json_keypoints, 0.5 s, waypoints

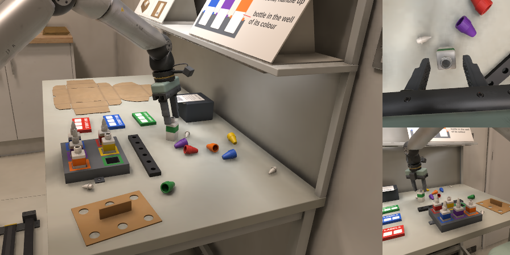R 633 239 76, 15 -14 -98, -69 -72 0, 52. Base. Camera 292 -695 465, 37 84 -39, 92 -38 5
{"arm": {"points": [615.1, 255.6, 193.5, 658.1, 264.5, 76.1, 608.5, 212.6, 76.0]}, "base": [0.0, 0.0, 0.000]}

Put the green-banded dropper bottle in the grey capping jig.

{"arm": {"points": [617.7, 253.6, 168.1, 643.6, 244.9, 50.7, 627.5, 228.0, 50.8]}}
